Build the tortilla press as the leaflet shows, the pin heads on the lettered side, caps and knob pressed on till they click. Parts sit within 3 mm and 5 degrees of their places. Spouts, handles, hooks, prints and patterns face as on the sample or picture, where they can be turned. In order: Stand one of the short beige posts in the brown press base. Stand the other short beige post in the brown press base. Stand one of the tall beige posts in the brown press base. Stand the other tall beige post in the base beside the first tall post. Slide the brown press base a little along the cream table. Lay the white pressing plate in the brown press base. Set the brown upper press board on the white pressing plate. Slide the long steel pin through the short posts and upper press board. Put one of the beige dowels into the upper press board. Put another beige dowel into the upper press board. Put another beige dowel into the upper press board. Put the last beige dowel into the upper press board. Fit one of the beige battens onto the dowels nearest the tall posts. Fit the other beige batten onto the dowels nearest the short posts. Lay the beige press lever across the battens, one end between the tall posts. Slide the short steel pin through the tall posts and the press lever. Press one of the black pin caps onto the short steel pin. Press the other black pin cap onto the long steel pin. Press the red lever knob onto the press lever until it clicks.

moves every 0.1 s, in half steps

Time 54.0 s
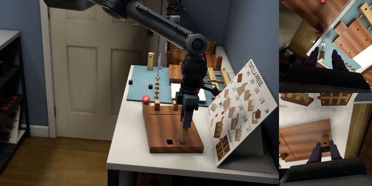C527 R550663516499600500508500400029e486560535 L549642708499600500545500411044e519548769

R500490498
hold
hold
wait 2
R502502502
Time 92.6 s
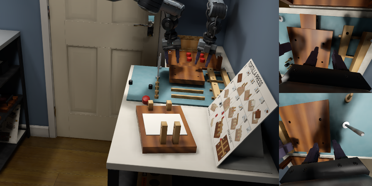C527 R553668681515599500401515497046e516573617 L591668678484599503597516483046e600566741

hold
hold
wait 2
R500512498 L500512500
R502526496 L500528500
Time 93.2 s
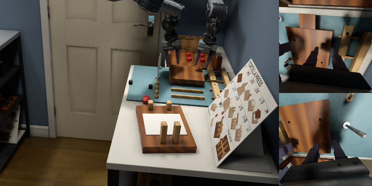C527 R553670680515599500401515496046e516574617 L592670678484599503597516483046e600566740

R502536496 L496540498498498500500
R504540498 L494540498
R508532499502500498500e498512506 L490530501
R512518499 L488516499
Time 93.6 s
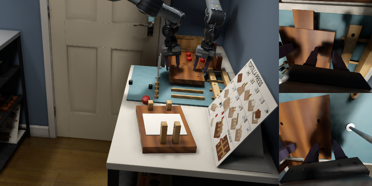C527 R555677680516599501401516497046e515578618 L590677678484599502597516484047e599571739

R516506497500500498500 L486508499500500502500
R518502497500500496500 L480506501
R522498496 L474506502502502506500
R526498496 L472508502
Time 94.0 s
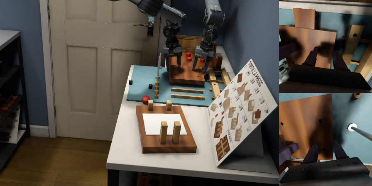C527 R556677680515599501401515496051e516578619 L589677677485599503598515485050e598572739

R526498496499500492500 L470508502
hold
R524498496499500490505 L472508504501504510505
Le500500494
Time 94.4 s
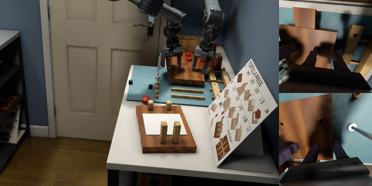C527 R556677680514599500401514497051e516578620 L589677677486599502598514486051e598572740

hold
hold
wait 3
R524488496 L472498504
R524474496 L472484504
